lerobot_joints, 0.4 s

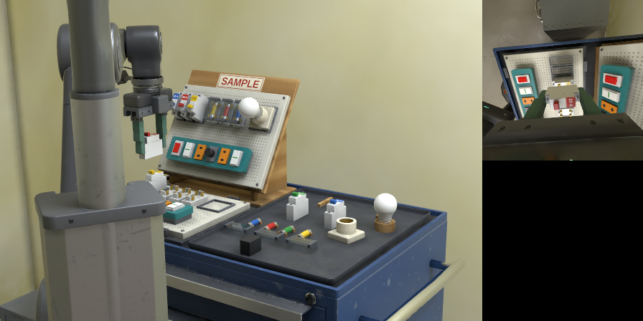R joints 18 44 42 0 94 -51, 635 -254 135, 0 0 -100, 54 -84 0, 57. Torso joints 421. Base. Camera -986 140 547, 90 -34 -26, -36 -93 -2
{"j1.pos": 17.8, "j2.pos": 43.8, "j3.pos": 42.5, "j4.pos": -0.1, "j5.pos": 93.9, "j6.pos": -50.7, "grip.pos": 52, "t1.pos": 420.6, "forward.pos": 0.0, "left.pos": 0.0, "turn_left.pos": 0.0}

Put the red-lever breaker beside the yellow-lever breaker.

{"j1.pos": 16.4, "j2.pos": 46.7, "j3.pos": 46.8, "j4.pos": 0.1, "j5.pos": 86.4, "j6.pos": -49.2, "grip.pos": 43, "t1.pos": 420.6, "forward.pos": -0.1, "left.pos": 0.2, "turn_left.pos": 0.0}
